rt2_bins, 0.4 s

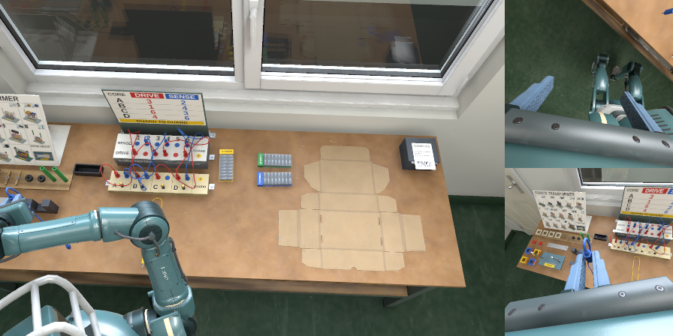R 401 37 1307, 75 2 -66, 3 -100 1, 13. L 226 271 1116, 0 0 -100, 0 -100 0, 110. Base. Camera -121 -361 2196, 42 -16 -89, -34 -94 1

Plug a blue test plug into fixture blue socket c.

0 128 128 127 128 129 127 255 128 128 128 128 128 128 0 128 128 128
